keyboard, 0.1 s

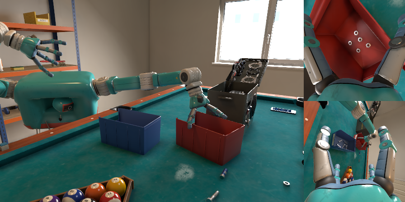R -382 57 837, 82 45 34, 50 -31 -80, 126, tips 0 -73 123, 72 0 123, 0 72 123, -72 0 123. L 225 323 788, 29 90 -33, -76 0 -65, 126, tips 0 97 106, 97 0 107, 0 -97 107, -96 0 108. Camera 433, 0 27 96, 100 0 0

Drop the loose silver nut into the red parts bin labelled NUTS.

L> d1 f3 w1 thumb 0 -4 3 index -6 0 4 middle 0 6 4 ring 6 0 4
